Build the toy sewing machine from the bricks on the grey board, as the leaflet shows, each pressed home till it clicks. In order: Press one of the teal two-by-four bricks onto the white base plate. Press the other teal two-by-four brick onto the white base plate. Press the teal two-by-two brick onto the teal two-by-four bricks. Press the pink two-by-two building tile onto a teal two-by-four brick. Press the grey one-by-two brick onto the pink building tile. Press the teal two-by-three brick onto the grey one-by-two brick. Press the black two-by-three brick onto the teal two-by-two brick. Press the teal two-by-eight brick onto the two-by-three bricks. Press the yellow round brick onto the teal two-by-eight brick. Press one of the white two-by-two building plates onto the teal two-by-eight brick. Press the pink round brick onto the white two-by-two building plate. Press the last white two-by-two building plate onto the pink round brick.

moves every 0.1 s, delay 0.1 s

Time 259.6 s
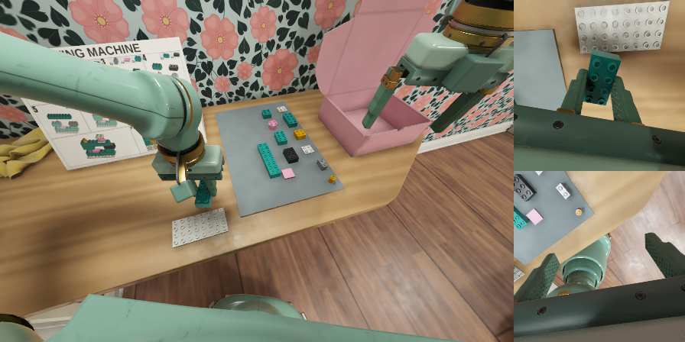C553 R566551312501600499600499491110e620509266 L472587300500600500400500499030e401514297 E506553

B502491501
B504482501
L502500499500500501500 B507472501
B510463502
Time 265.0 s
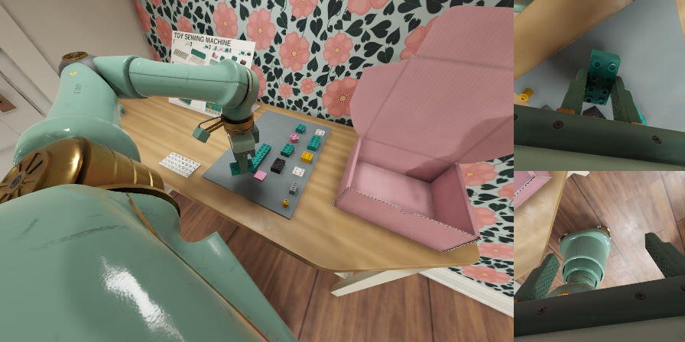C549 R604552245500600499566499425110e611511174 L489590334501600500474501597030e419535341 E549549

L448500526500518501500
L447501523500519500500e463530459
L445501520501519500500
L445501517501519501500
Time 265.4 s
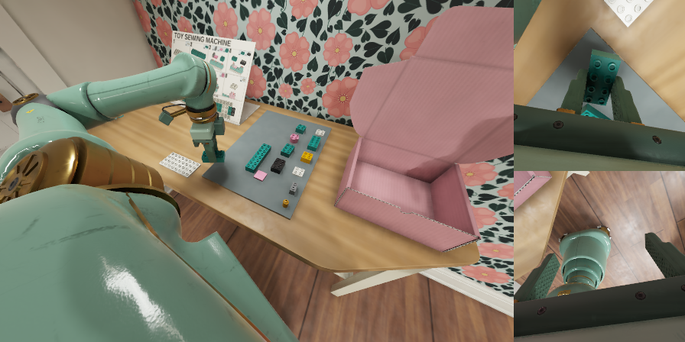C549 R604552245500600499566499425110e611511174 L467590344501600499502501600030e400547324 E549549

L444501515501518502500
L444503514501518501500e482512462
L445506513500518501500e484509464
L451509511500517501500e490507472
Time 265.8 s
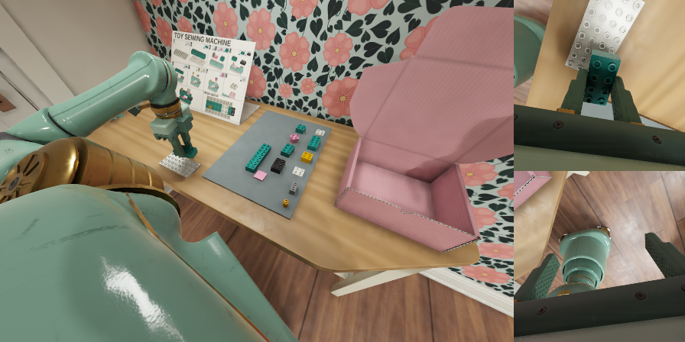C549 R603552245500600499566499425110e611511174 L440592351501600500531500595030e389557304 E549549

L459512510501515501500e495512478
L473515507501511501500
L485515504501507500500
L494510502500504500500
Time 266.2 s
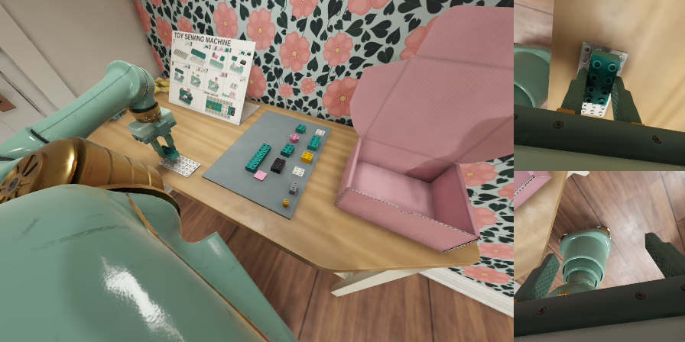C549 R603552245500600499566499425110e611511174 L428598354500600500547500588030e388562296 E549549

hold
hold
hold
hold
L503503499
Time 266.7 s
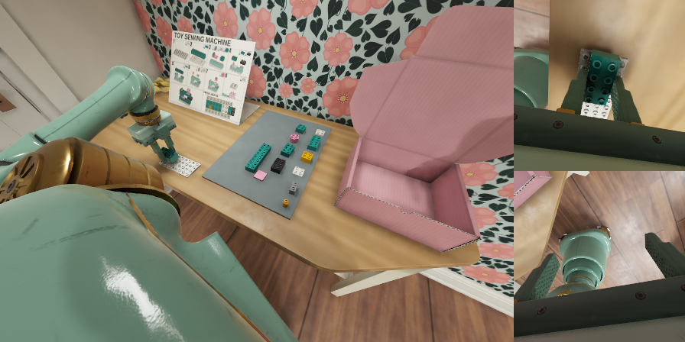C549 R603552245500600499566499425110e611511174 L428599354500600500548500588030e388563296 E549549

L506506498501499500500
L505505498
L502503499
L500502500
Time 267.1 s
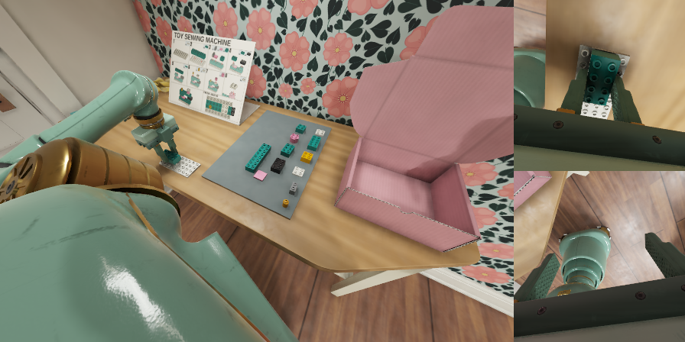C549 R603552245500600499566499425110e611511174 L429601353500600500547500588030e389564296 E549549

L500503500
L500505500
L500506499
L500509499e503509498
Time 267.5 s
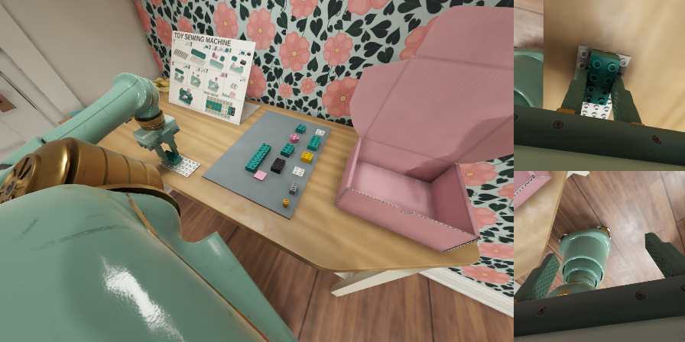C549 R603552245500600499566499425110e611511175 L429602354500600501548499588030e389565296 E549549

L500512499e504511498
L500512499
hold
hold
L500506499
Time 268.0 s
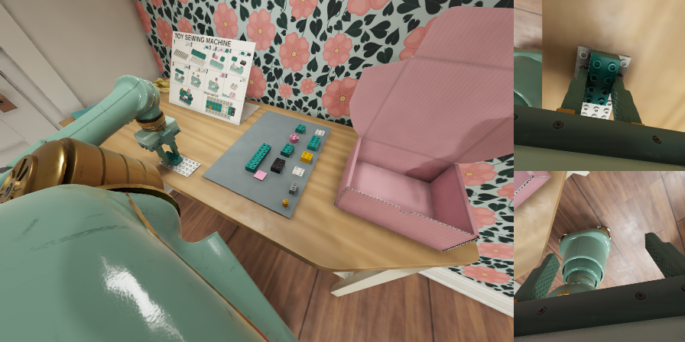C549 R603552245500600499566499425110e611511175 L429603354500600501548499588031e389567296 E549549

L500502499499500500510
L500500499
L500498500499500500504
L499498500500500500500
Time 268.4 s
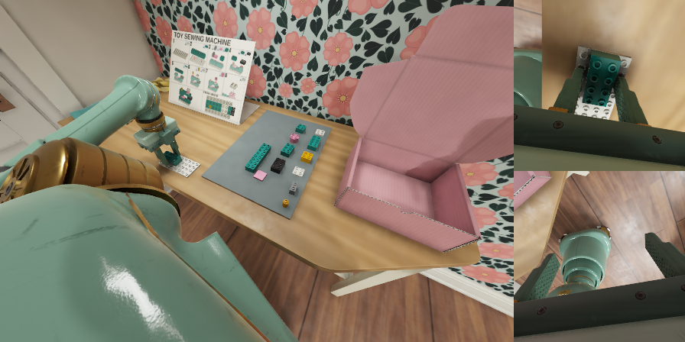C549 R603552245500600499566499425110e611511174 L429603353500600501547500588040e389566295 E549549

L499497500500500500513
L501487500500499500500
L505476500500496500500e497482509
L519472502500490500500
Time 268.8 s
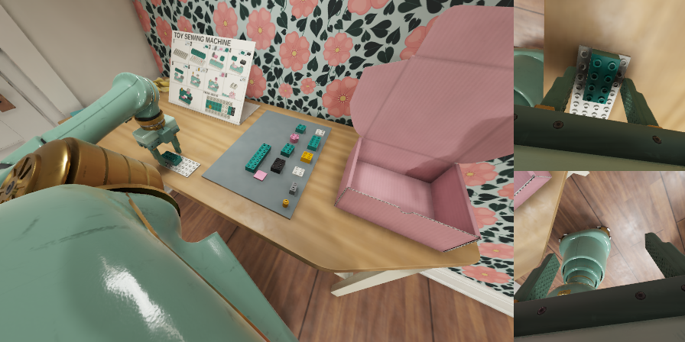C549 R603552245500600499566499425110e611511174 L430599354500600500546500589058e388562297 E549549

L535474506500484500500
L546482508499482500500e511471540
L551489508500481500500e517477542
L552494508500481500500e522480542
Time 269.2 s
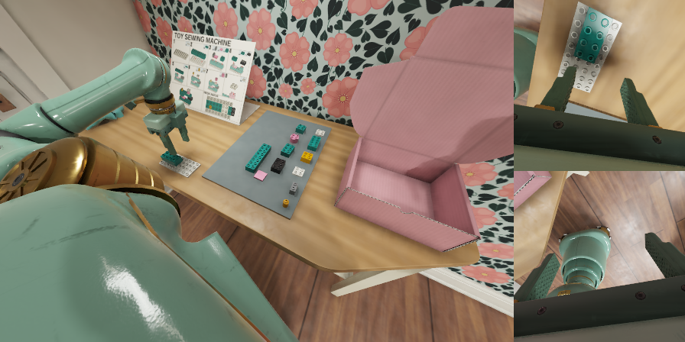C549 R603552245500600499566499425110e611511174 L445590356499600500525500597058e392550313 E549549

L552497509500481499500e528481542
L552498509500482499500e531482540
L552498509500482499500
L552498509500481500500
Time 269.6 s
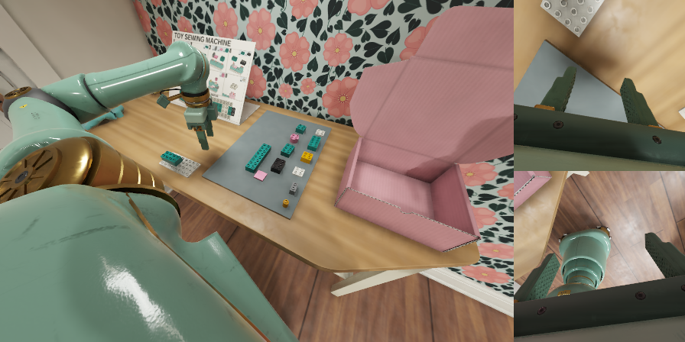C549 R604552245500600499566499425110e611511174 L465589360499600500501500600058e402543327 E549549

L553499509501481500500
L552499509501481499500
L552498510501481499500
L552498510501482499500
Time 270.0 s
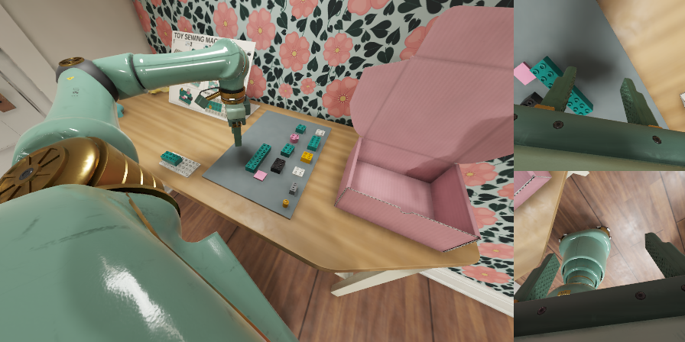C549 R603552245500600499566499425110e611511174 L490588364499600500469500595058e424535344 E549549

L552498509501482499500e547486518
L552498509500481499500
L552497510501481499500
L552498510501481500500
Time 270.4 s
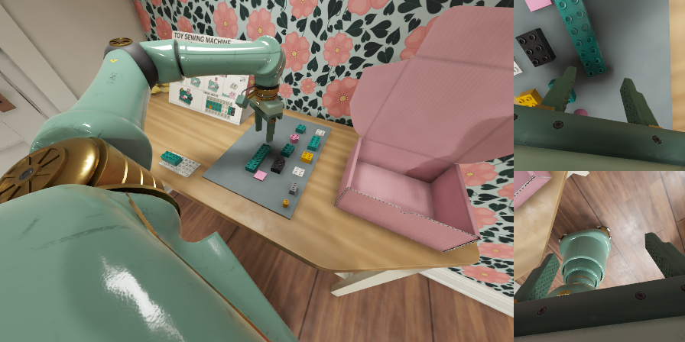C549 R603552245500600499566499425110e611511174 L513588367499600499445500583058e446530350 E549549

L552498510501481500500
L552500510501482499500
L551502510501482499500
L546504510501483499500
